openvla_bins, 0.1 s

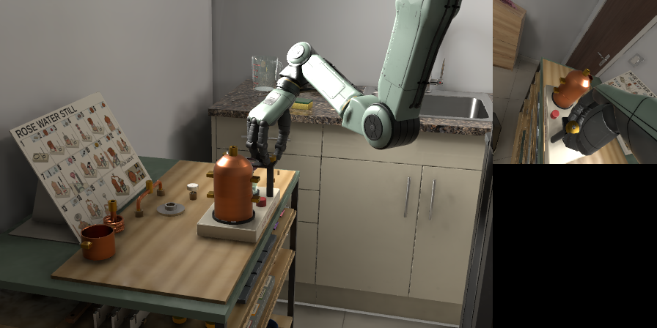R 61 -23 1529, -1 94 34, -78 20 -59, 24, tips 20 34 149, 31 78 151, 8 78 150, -13 49 80. Base. Camera 1504, 1 -94 -33

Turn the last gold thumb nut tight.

128 128 128 128 130 129 17 128 132 127 128 126 127 128 126 127 128 128 126 128 128 128
